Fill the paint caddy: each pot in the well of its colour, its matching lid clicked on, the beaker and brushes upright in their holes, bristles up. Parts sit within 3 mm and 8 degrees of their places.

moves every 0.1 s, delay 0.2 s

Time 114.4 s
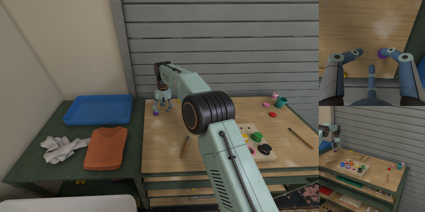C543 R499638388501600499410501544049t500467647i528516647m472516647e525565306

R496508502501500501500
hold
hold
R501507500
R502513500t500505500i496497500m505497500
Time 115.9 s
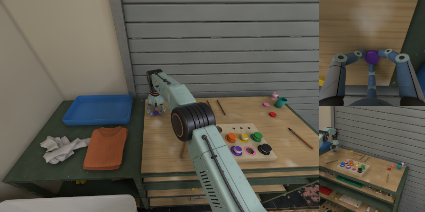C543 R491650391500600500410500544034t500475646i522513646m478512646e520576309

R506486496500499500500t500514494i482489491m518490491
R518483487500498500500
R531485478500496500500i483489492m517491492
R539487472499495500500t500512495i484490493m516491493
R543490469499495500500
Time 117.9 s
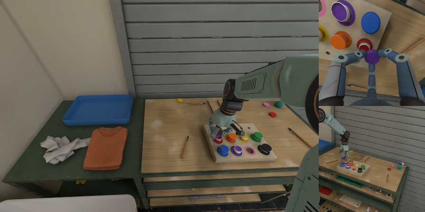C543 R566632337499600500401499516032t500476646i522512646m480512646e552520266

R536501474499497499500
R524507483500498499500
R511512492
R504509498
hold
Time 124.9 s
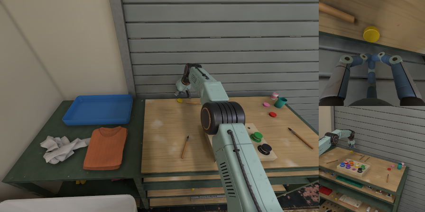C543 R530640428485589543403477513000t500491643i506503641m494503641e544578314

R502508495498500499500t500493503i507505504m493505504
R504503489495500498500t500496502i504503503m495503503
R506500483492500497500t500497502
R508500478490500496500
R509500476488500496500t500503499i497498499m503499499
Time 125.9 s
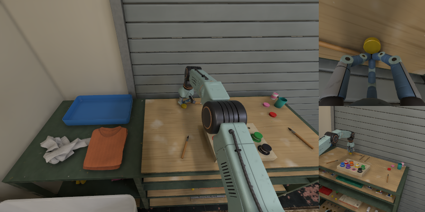C543 R536649412493598519402490517006t500488645i509505645m491506645e544577314

R502497494
R500495500498500500500
R499495501499500500500
R499494501t500494500i505503500m495504500
R500491499t500482500i516509500m484509500
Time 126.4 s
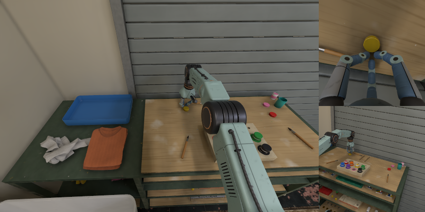C543 R538647407497599510402495518013t500486647i513507646m487507646e544577314

R501488497499500500500t500482500i515509500m485509500
R503486493497501499500
R504487490496502498500
R504491488495502498500
R504497487495502499500
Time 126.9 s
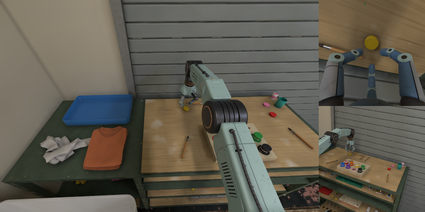C543 R539641405498600508402497519047t500468647i527516646m473516646e544576314

R504504490496502499500
R503507493497501499500
R501508496
R500506499
R500503500
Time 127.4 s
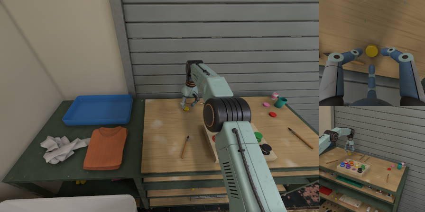C543 R540642400500600501402500522050t500467647i528516646m472516646e544573313

hold
hold
R500506501
R500513502t500505500i496498500m504498500
R500516502
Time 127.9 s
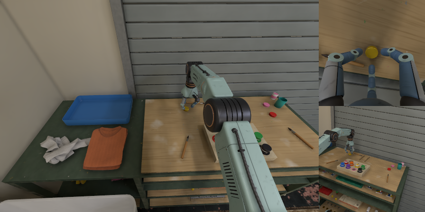C543 R540643400500600501402500522050t500467647i528516646m472516646e544573313

R500515500t500505500i496498500
R500509499t500505500i496498500m504498500
R500502500i496498500
Rt500501500i498499500m501499500
Rt500505498i494496498m506496498
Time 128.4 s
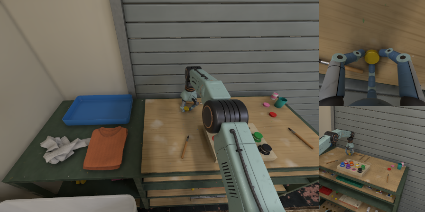C543 R540650400500600500402500522038t500474647i523514646m476514646e544575313

Rt500509497i489494496m510494496
Rt500507498i492495497m508496497
R500499500t500507498i491494496m509495497
R501493499t500507497m509495496
R504487496500501500500
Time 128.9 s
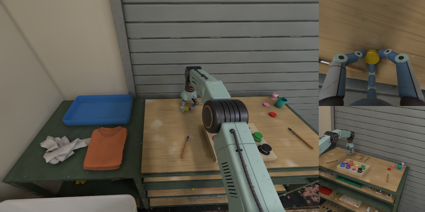C543 R540650400500600500402500522033t500476646i521513646m478512646e544575313

R514484486500502500500i491495496m508496497
R525483476500504500500
R532485469500505500500t500508497i489493495m510494496
R536487466499505500500t500509496i488492494m512493495
R537488465499505500500t500510496i487492493m513492494
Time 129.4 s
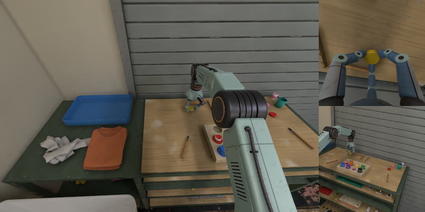C543 R548642393500600501404500526033t500476646i521513646m479512646e547563309

R537488464500505499500i487492494m513493494
R536488464500505499500t500511496i486492494
R536488464499505500500i486491493m514492493
R536489465499505500500t500512495
R537489465499505500500
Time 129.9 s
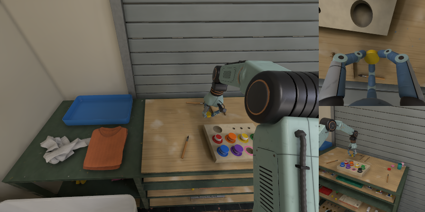C543 R566637375501600501406500534032t500476646i521512646m479512646e555542294

R537490465499505500500
R537491465499505500500
R537494465499505499500
R537497464499505499500
R534500467500505500500
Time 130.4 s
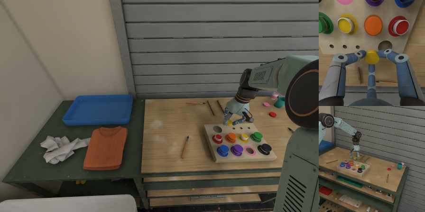C543 R586631356500600501410500543032t500476646i521512646m479512645e561530281

R528504473500504500500
R518510483
R508513492499501500500
R502509498
hold
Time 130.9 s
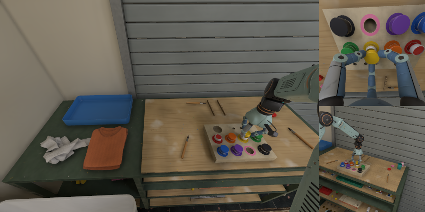C543 R603633340500600501413500550032t500476646i521512646m479512645e565526274

hold
hold
R500501500500500499500
R499502500499500498500
R499504500
R500507500t500515493i482488490m518491491
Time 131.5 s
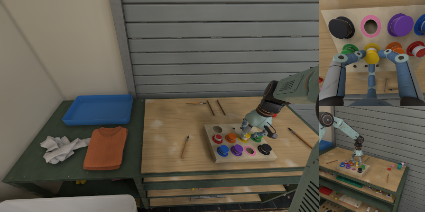C543 R603635339501600500414500550032t500476646i521512646m479512645e566527275

R500509500t500525487i470481480m530484481
R500511500t500531482i463478471m536480473
R500513501t500531481i463477470m536479472
R500518500t500531481m535480473
R500517500t500532480i462478469m537479471
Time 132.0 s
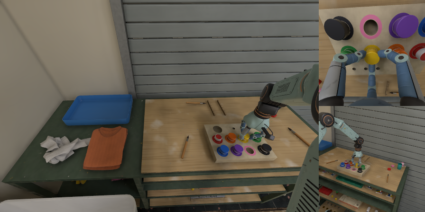C543 R603638339502600499414502550030t500477645i521512645m481511644e566528277

R499514500t500535478i459476466m539477468
R500507500t500536476i458476463m540477465
R500499500t500535478i459476466m539477467
R499495500t500531481i463478471m536479472
R500492500t500529484i465479474m534481476
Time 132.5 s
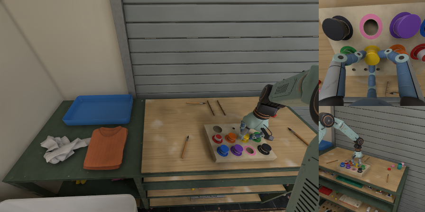C543 R603639340502600500413502550029t500477644i520512644m481511644e567528277

Rt500527486i467480477m532482478
R500497500t500525487i469481479m530483480
Rt500524488i471482481m529484481
Rt500522489i473483482m527485483
R500501500t500517493i479487489m521489489
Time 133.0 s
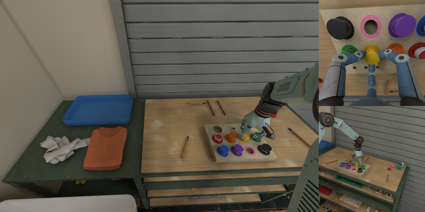C543 R603636339502600499414502550030t500477645i520513645m480511644e566527276

R500505500t500506498i492495497m507496497
R500507500t500499500i500501500m499500500
R500505500t500497500i502502500m498501500
R500501500t500497500i503502500m497502500
R500500500
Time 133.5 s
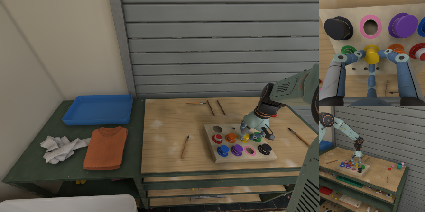C543 R603638339502600499414502550033t500475646i521513646m479512645e566528276

R500498500
R500495500t500498500i502501500m498501500
R500490500t500497501i503501501m497502501
R500483500t500497501
R500479500t500497501
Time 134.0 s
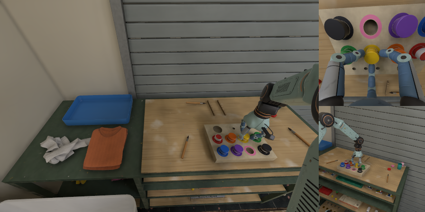C543 R603637339502600499414502550040t500472646i524515646m476513645e566528276

R500482500i502501500m498501501
R500488500
R500494500
hold
R500500500
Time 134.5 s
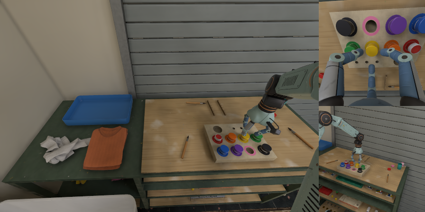C543 R603628339502600499414502550047t500468647i527516646m473515646e564525273

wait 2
B500499500
B500497500
B500494500
B500491500
B500488500
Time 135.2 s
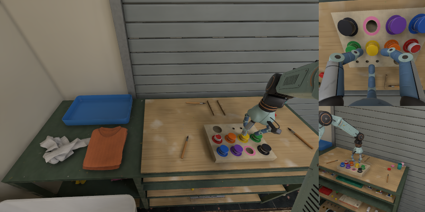C543 R603628339502600499414502550048t500468647i528516646m472515647e564525272

B500486500
B500484500
B500482500
B500480500
B500478500
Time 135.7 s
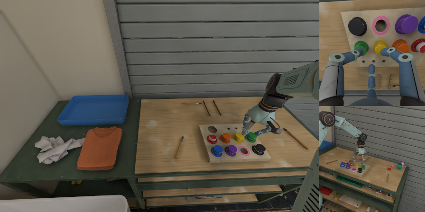C543 R603628339502600499414502550048t500468647i528516646m472515647e564525272

B500476500
B500473500
B499472500
B499470499
B500468499
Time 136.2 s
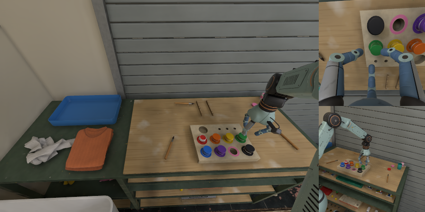C543 R603628339502600499414502550048t500468647i528516646m472515647e563525272

B500466500
B500465500
B500465500
B500463500
B500463500
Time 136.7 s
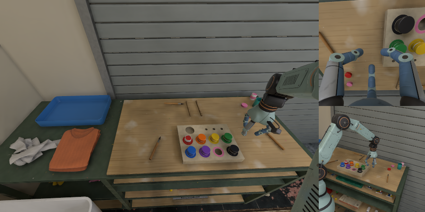C543 R603628339502600499414502550048t500468647i528516646m472515647e562525272

B500461500
B500461500
B500461500
B500461499
B500460499
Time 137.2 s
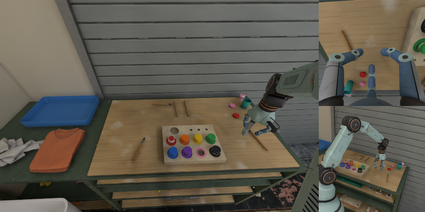C543 R603628339502600499414502550048t500468647i528516646m472515647e564525272

B499460500
B499460500
B500461500
B500461500
B500462500
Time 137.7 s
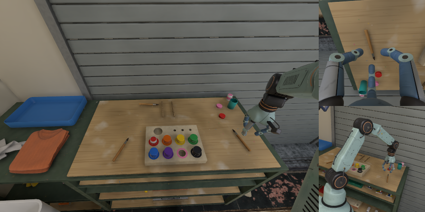C543 R603628339502600499414502550048t500468647i528516646m472515647e562525273

B500463500
B500464500
B500465500
B500467500
B500468500
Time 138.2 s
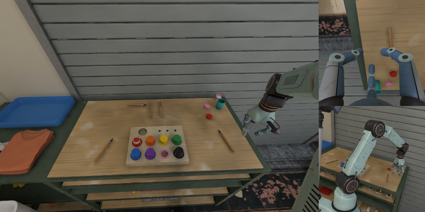C543 R603628339502600499414502550048t500468647i528516646m472515647e562525272

B500469499
B500471499
B500472500
B500475500
B499477500
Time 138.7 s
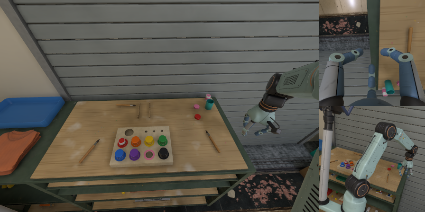C543 R603628339502600499414502550048t500468647i528516646m472515647e564525272

B499479500
B500481500
B500483500
B500485500
B500488500
